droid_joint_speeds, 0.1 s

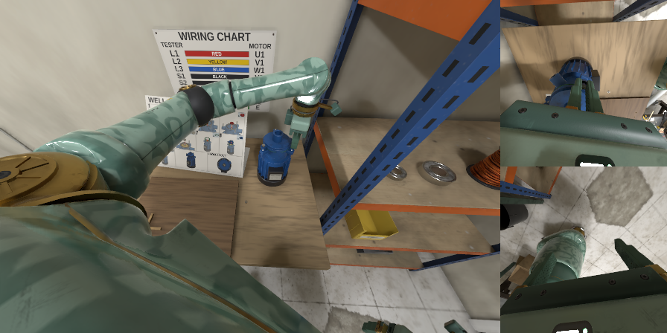R joints -10 43 -19 127 69 -114 81, 258 -288 -13, 0 -1 -100, -12 -99 1, 110. L joints 82 29 -71 80 119 -124 19, 548 172 213, 0 0 -100, -95 -30 0, 9. Torso joints 361. Base. Head 36 50. Camera 120 45 594, 52 38 -77, 59 -81 0

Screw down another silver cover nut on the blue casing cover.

[-0.01, 0.00, 0.00, 0.00, -0.01, 0.01, 0.00, 0.00, -0.20, -0.07, 0.32, 0.03, -0.01, -0.33, -1.84, 1.00, 0.003, 0.000, 0.000, 0.00, 0.00, 0.00]
